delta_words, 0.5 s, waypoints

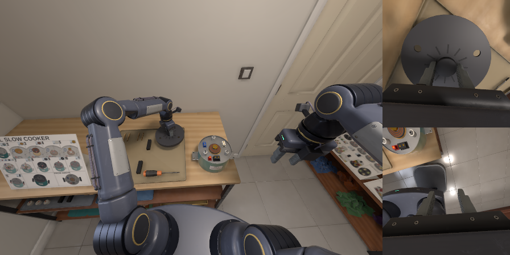R 295 370 199, 0 100 0, 99 0 -11, 48. L -141 631 539, 0 100 0, 55 0 -83, 42. Base. Camera 1592, 0 74 68, 100 0 0

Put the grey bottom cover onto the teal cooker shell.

R right 0 L right 95 up 95 near 46 cw 1 close 12 B500500500
